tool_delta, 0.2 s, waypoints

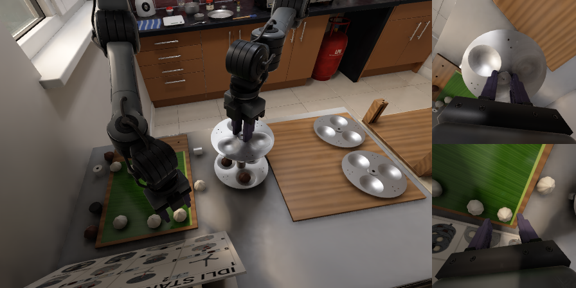R -135 522 248, 0 100 0, 79 0 62, 54. L 52 409 414, 0 100 0, 67 0 -74, 29. Base. Camera 587, -4 74 68, 100 5 0

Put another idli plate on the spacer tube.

R500500500 L501500511500500499487 B500500500
